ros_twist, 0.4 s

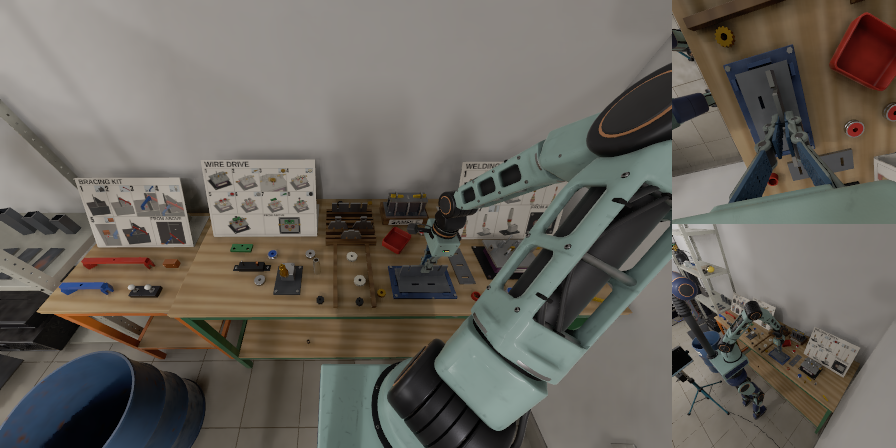R 412 -157 74, 0 -1 -100, 100 2 0, 6. Base. Camera -1 136 730, 67 1 -74, 1 -100 0

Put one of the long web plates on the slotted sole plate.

twist: {linear: {x: 0.000, y: 0.000, z: -0.002}, angular: {x: 0.00, y: 0.00, z: 0.00}}
gripper: {position: 0.022}
cmd_vel: {linear: {x: 0.000, y: 0.000}, angular: {z: 0.000}}
